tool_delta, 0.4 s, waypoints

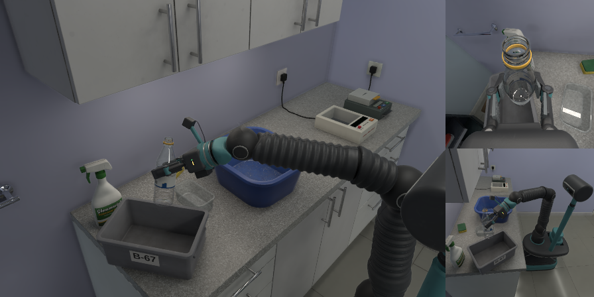R -158 539 751, -88 45 18, 32 27 91, 49. Camera 760, 0 53 85, 100 0 0

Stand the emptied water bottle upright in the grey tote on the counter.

R495482520500499499496
